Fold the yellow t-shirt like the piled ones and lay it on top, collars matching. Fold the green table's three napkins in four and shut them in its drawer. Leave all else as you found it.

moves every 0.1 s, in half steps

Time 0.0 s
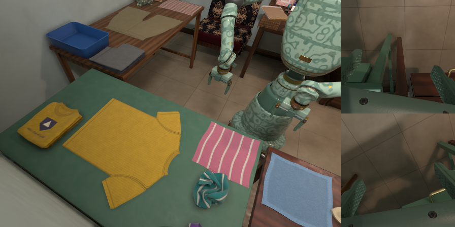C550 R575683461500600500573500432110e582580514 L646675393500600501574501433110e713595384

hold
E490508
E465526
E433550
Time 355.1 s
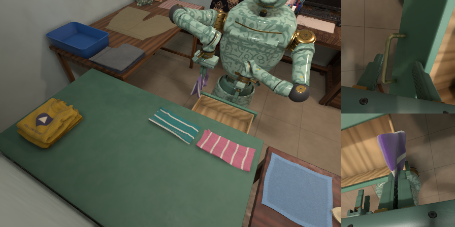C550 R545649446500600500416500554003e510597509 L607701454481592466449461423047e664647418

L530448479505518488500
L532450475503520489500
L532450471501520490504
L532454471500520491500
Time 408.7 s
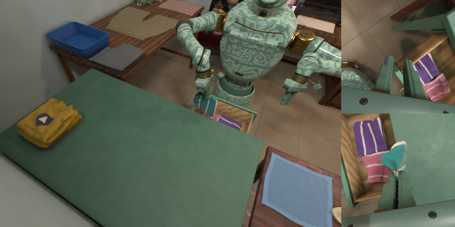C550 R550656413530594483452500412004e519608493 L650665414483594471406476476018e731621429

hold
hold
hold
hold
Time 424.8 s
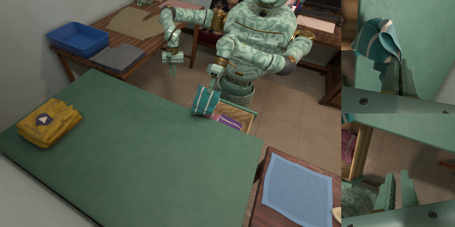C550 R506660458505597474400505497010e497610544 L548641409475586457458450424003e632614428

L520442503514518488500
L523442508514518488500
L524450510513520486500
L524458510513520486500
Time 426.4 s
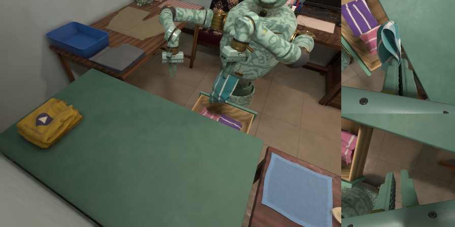C550 R506660458505597474400505497010e497610544 L565625417487598486407483466003e637603426

L519498514501524493500e512490493
L519498514501524493500e515484494
L518498515501526493500e513484495
L517498514501526493500e511488496
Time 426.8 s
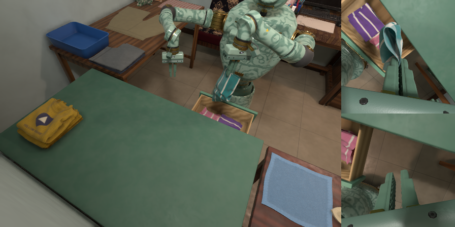C550 R506659459505597474400505497010e497610544 L569624420490599488402488484003e641601424

L516502512501526493500e511490496
L517502511501526493500e513494495
L517504511502526495500e512494493
L516508512502528495500e512496493
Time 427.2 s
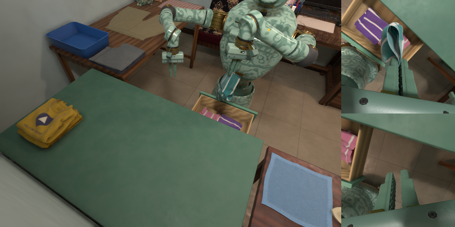C550 R506660459505597474400505497010e497610544 L572625423492599490400493503003e643599423

L515510510502526495500e512502493
L515510510500526496500e510508492
L516512512500526496500e510508492
L516516512502528495500e514504492
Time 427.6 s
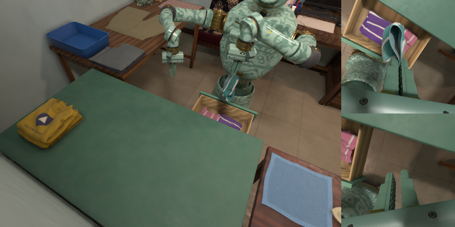C550 R506660459505597474400505497010e497610544 L575628425494599492403496523003e646600422

L515516510502526495500e514508492
L515518510500526496500e511514492
L513518511500526496500e510516492
L512516509502526495500e504510495
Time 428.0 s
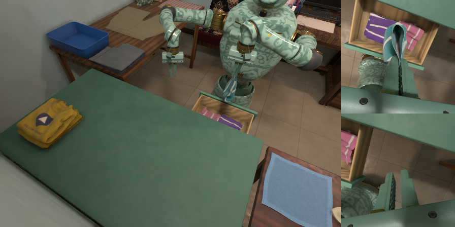C550 R506660458505597475400505497010e497610544 L578632427496600493409499541003e648602420

L507510505501516497500e505504497
hold
hold
hold
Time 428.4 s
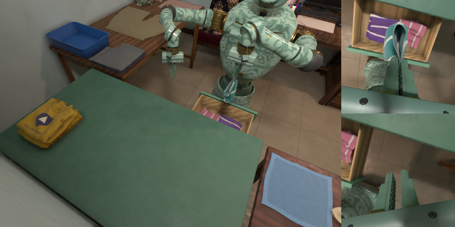C550 R506660459505597474400505497010e497610544 L579633427497600494412500548003e648603420

L501498502
hold
hold
hold
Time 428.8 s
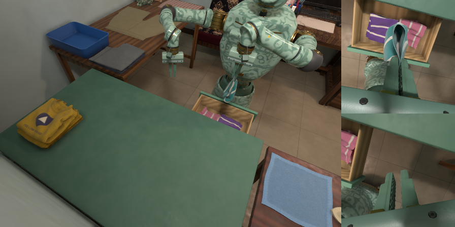C550 R506660459505597474400505497010e497610544 L579633427497600494412500548003e648603420

hold
L500492496499490503500
L498484488498480505500
L496480484497476506500
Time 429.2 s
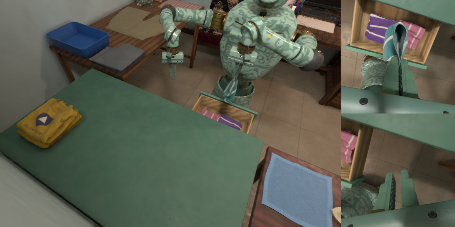C550 R506660458505597474400505497010e497610544 L579632426495600493409498541003e649602420

L497480486494476506500
L496482484494476506500
L495482482497476506500
L495484482497476506500
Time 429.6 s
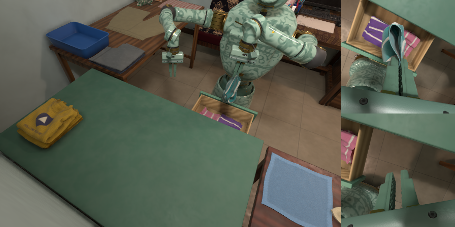C550 R506660459505597474400505497010e497610544 L578628422493599489403496525003e649598420

L495486482497476506500
L495488482495474507500
L496488480495474507500
L496490480496476505500
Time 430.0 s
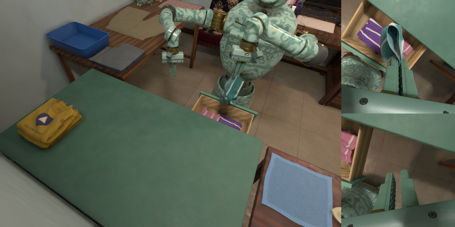C550 R506660458505597474400505497010e497610544 L576626418490598484401491506003e650596421

L493494479497476506500
L491496480496476509500
L493496479494478510500
L492498477495478512500
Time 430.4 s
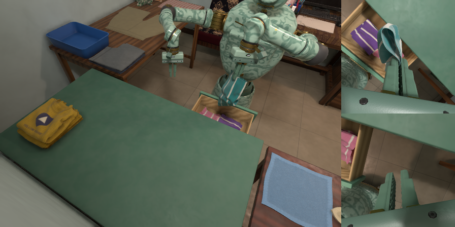C550 R506660458505597474400505497010e497610544 L575625413488597480402486490003e650595421

L491498475495478512500
L491498475495478512500
L490498474495478512500
L490498474495478512500
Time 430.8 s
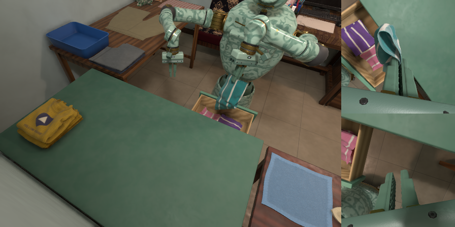C550 R506660459505597474400505497010e497610544 L572625408484595475406477475003e650596421

L490498474495478512500
L489498472495476512500
L488498470495476512500
L488498470493478513500
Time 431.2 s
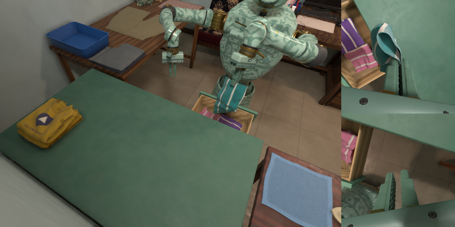C550 R506660458505597474400504497010e497610544 L570625402481593469414469460003e649597421

L488498470493478513500
L488498470495478512500
L486498471495478512500
L485498469494478515500
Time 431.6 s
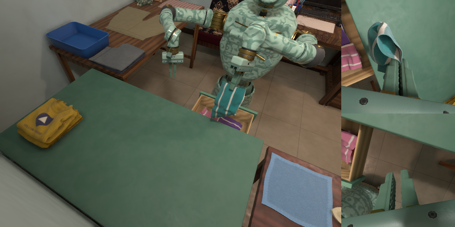C550 R506660458505597474400504497010e497610544 L567625395478590462425460448003e648598421

L486498467493480516500
L483502461493482516500
L480506456491484516500
L479510454492484518500
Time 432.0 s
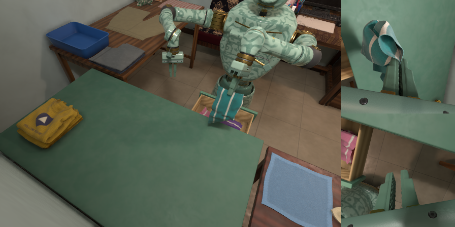C550 R506660459505597474400504497010e497610544 L563626387474585454437449441003e646600422

L481512453492484518500
L480516456490482519500
L481520460490484519500
L487524473490484519500
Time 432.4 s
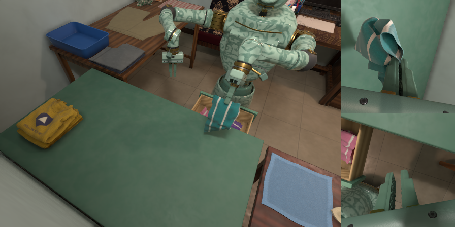C550 R506660459505597474400504497010e497610544 L559629377470578446453438437003e644605421

L493526483491486516500
L498534492489490513500
L499544498488496511500
L501558502488498511500
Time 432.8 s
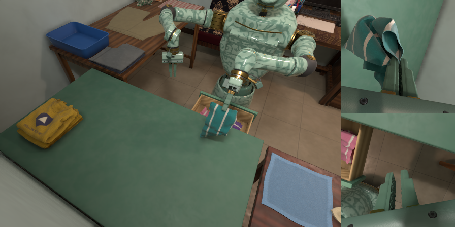C550 R506660459505597474400505497010e497610544 L557637375466571438464429439003e647610419

L501564502487498509500
L501566502487498509500
L501564502489498508500
L504560507489500508500
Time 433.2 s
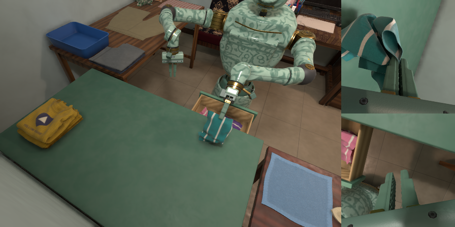C550 R506660458505597474400505497010e497610544 L558651375463562431470422445003e651620417

L508554514488500507500
L513552523488500507500
L517550532488500507500
L520548537488500507500
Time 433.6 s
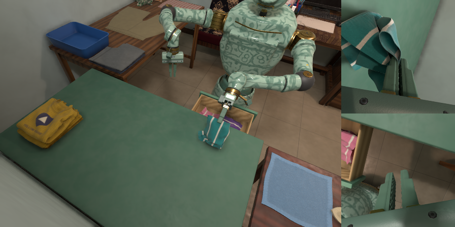C550 R506660458505597474400505497010e497610544 L560662379459554426474416452003e655628416

L521546539488500507500
L521546539488500507500e516534500
L521546539488500507500
L520542537489500506500
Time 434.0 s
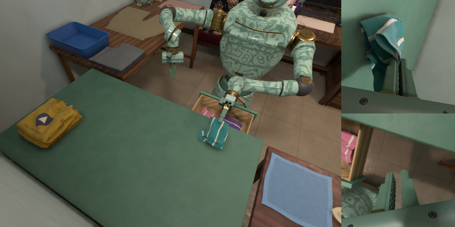C550 R506660458505597475400505497010e497610544 L564672387457545422479411460003e658636416

L521540539489500506500
L522538540487500505500
L524536544487500505500
L524534544491500505500
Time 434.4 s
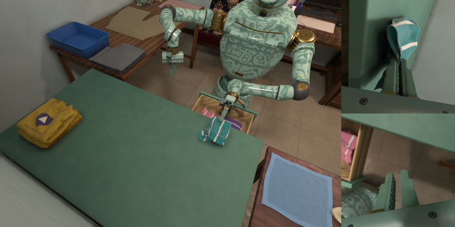C550 R506660458505597474400505497010e497610544 L569681396455537419482407468003e661645418

L523530542495500503500e508532510
L514518526e503516505
L506506511e499506503
Le498500501
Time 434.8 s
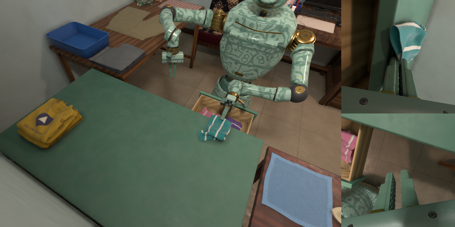C550 R506659458505597474400505497010e497610544 L572685401455534418483406470003e662650419

hold
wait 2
L500496500498500501510
L499492498500500500518
L499490498
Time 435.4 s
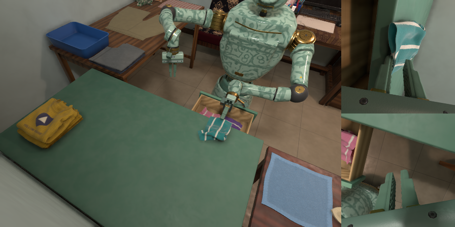C550 R506660459505597474400505497010e497610544 L572684401455534418483406470021e662649419

L499490498
L502494504
L504496507
L507498508
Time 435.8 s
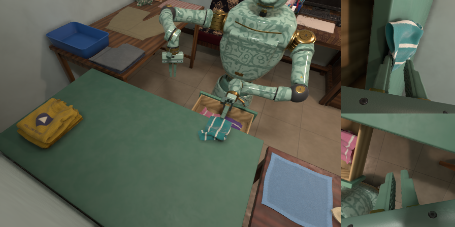C550 R506660458505597474400505497010e497610544 L572683402455535418483406470021e662649419

L506500506
L503500505
hold
hold
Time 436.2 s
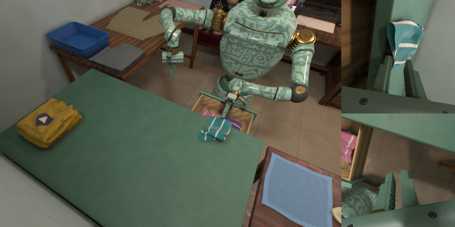C550 R506660458505597474400505497010e497610544 L573683403455535418483406470021e663650419

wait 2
L500494500
L500490500
L498490496
L496492493498500501492
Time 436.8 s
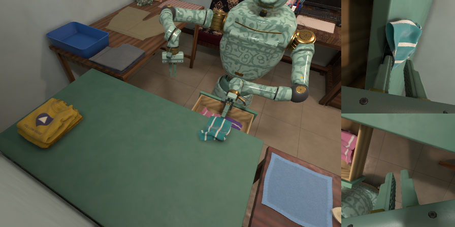C550 R506660459505597474400505497010e497610544 L572682402455535418483406470021e663649419

L496496493
L499502498500500500481
L501508502
L502508504
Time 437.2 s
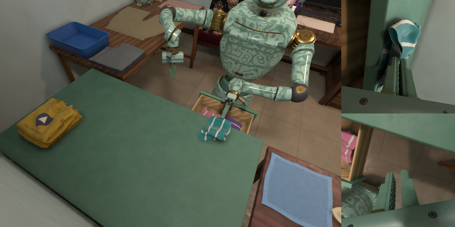C550 R506660459505597474400505497010e497610544 L572682401455534418483406470002e662649419

L502504504
hold
hold
hold
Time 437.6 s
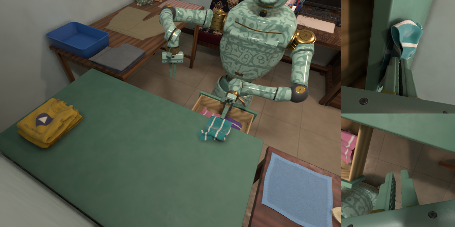C550 R506660459505597474400505497010e497610544 L572683402455534418483406470002e662650419

L500488496506500499500
L497474490511500496500e497472490
L493462488516498491500
L493458488517498489500
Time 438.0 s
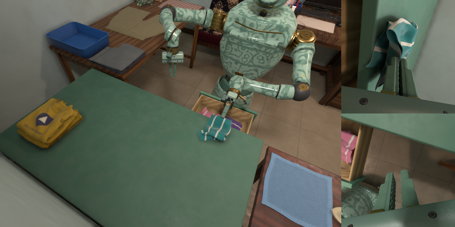C550 R506659459505597474400504497010e497610544 L571678400457543421480410462002e662645418

L492458486519500489500
L493456483519500489500
L493456483519500489500
L493460488519500489500
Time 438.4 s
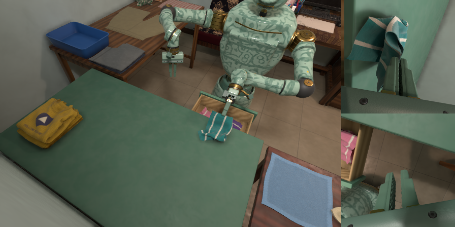C550 R506660458505597474400505497010e497610544 L569669396461557428473418450002e661637416

L492466490518500492500e492462493
L494474494513500495500
L498484496507500496500
hold
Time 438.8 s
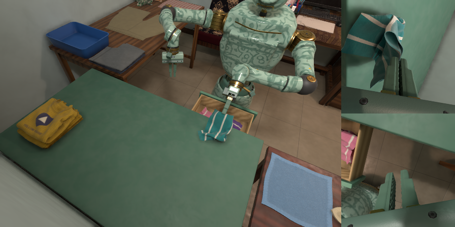C550 R506660458505597474400505497010e497610544 L568664395463564433469423443002e659632415

hold
hold
L499486498505500497500
L499470494511502494500
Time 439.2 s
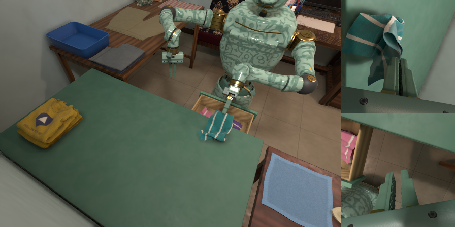C550 R506660458505597474400505497010e497610544 L568663395464566434468425442002e659631415

L498458492511502492500
L496454493513502491500
L497450495517502489500
L498444496518502488500
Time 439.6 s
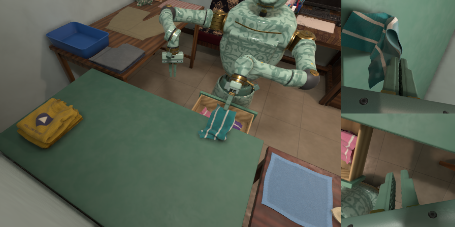C550 R506660458505597474400504497010e497610544 L567653393468576443462435435002e656624415

L499440498518502488500
L499440498518502488500
L501440502517508486500
L502442504515514485500
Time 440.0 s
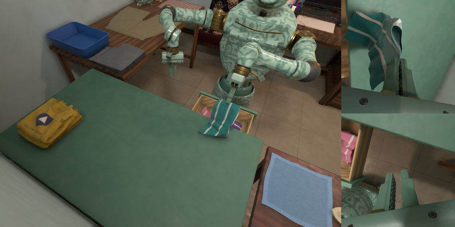C550 R506660458505597474400504497010e497610544 L567641393474585454453448429002e652614416

L503440505514516483500
L506442506512514484500
L506446511511514487500
L507450512511514487500
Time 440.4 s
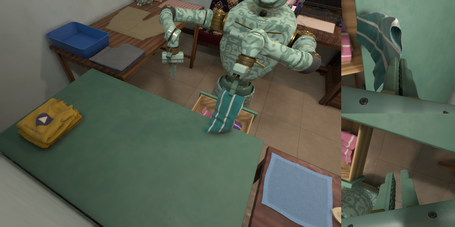C550 R506660458505597474400504497010e497610544 L568629394479591465440460431002e648605419

L507452512511514487500
L506456511509512488500
L506464511508510489500
L506472511506510490500
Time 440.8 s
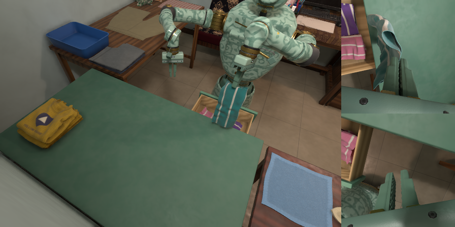C550 R506660459505597474400504497010e497610544 L569621397485595473431470434002e644598423

L506482506
hold
hold
hold
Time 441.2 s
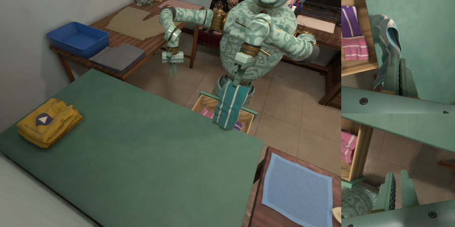C550 R506660458505597474400505497010e497610544 L570619397486595474429472435002e643596424

L501500502502500499500
hold
L501498502500500500500
hold
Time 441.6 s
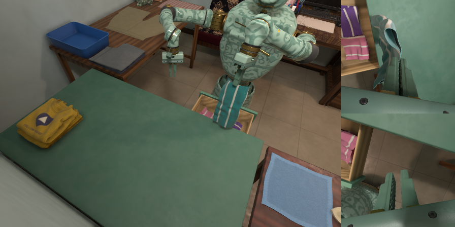C550 R506660458505597474400505497010e497610544 L570620397486596474429472435002e642596425

hold
hold
hold
hold
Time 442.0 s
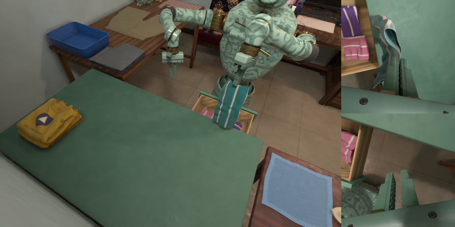C550 R506660458505597474400505497010e497610544 L570619397486596474429472435002e642596425

hold
hold
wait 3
L501498502500502500500
L505498513501510497500
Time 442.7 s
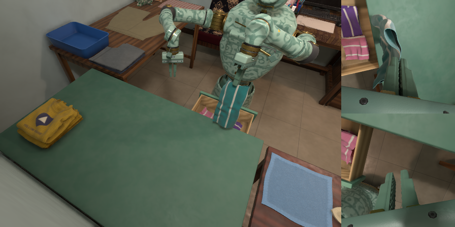C550 R506660458505597474400505497010e497610544 L570619397486596474429472435002e642596425

L509500525502520495500
L512500530502526492500
L512500530502526492500
L511498528502526492500
